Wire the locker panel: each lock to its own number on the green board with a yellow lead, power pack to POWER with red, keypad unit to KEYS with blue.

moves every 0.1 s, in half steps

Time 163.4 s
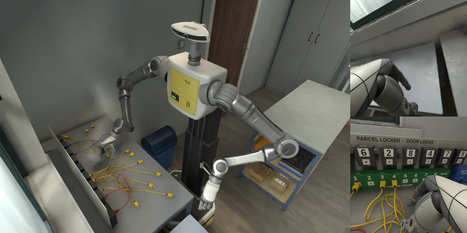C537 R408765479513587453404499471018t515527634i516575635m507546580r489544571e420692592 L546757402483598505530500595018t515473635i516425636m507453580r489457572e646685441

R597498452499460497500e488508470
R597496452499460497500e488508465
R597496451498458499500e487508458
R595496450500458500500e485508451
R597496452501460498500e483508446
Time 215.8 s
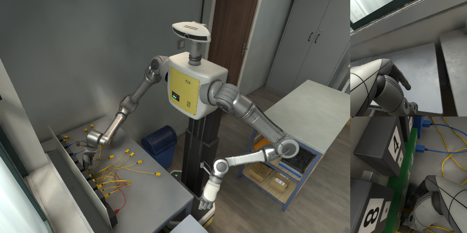C537 R374773461500569427452564561004t516536634i517563636m507549568r489547560e430713558 L547757403483598505530500595018t515473635i516425636m507453580r489457572e646685441

Rt504537483i507465481
R495500496t504537483
R500498500t505537483
Rt505537483
Rt505537483
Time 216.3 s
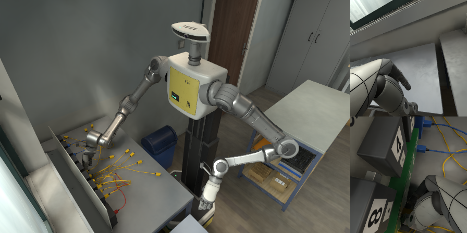C537 R374773461500569427452564560004t516536634i517563636m507549568r489547560e431713558 L546757402483598505530500595018t515473635i516425636m507453580r489457572e646685441

R498498499t505537483
Rt505537483
Rt503528489i505473488
R500498500t501510497i502490497
R504498501t500499500i501500500
Ri500501500
R502496505
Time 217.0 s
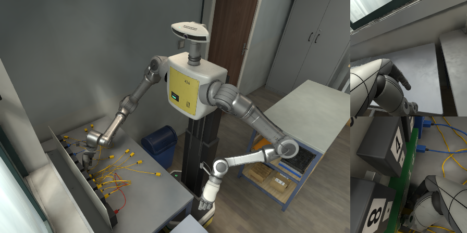C537 R374773461500569427452564561007t516534635i518565636m507549568r489547560e431713558 L546757402483598505530500595018t515473635i516425636m507453580r489457572e646685441

R504474517503500503500t500499500
R508454529508498507500t500497499i500502499
R514448534510490508500t499494500i499505499m500499503r500498503e485484537
R520458532510480508500t499493500i499509500m500497505r500498505
R518474525508470507500t499496500m500499508r500499506
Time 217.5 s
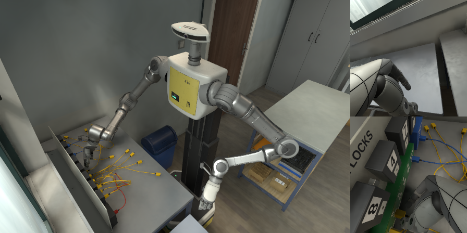C537 R377764468500573432445557561014t515529634i516572635m507547571r489545563e429711566 L546757402483598505530500595018t515473635i516425636m507453580r489457572e646685441

R519492518506462507500i500503500m500500505r500499506
R519500516504460506500m500500503r500499505
R522498515502460505500m499500502r500499504
R522498515502460505500m499500502r500499503
R520498514502462505500m500500502e478472532
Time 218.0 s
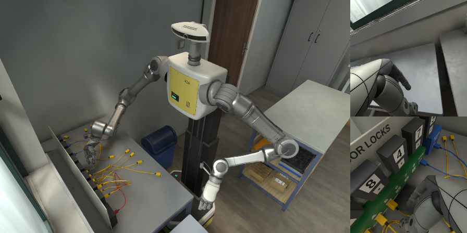C537 R383763472519576438424551540017t515527634i516575636m507546577r489544571e426706575 L546757402483598505530500595018t515473635i516425636m507453580r489457572e646685441

R520498514502462505500m500500503
R521498513501460507500
R521498513500460506500m500501502
R520498514500462506500
R522498515500462506500
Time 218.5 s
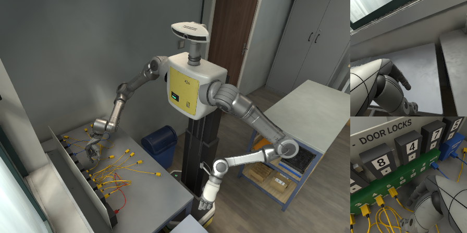C537 R389763475534579449412545511018t515527634i517575636m507547580r489543571e421699583 L546757402483598505530500595018t515473635i516425636m507453580r489457572e646685441

R523498513500462506500
R523498513500460506500
R521498513498460506500
R523498513498462506500e479466515
R523498513498462506500
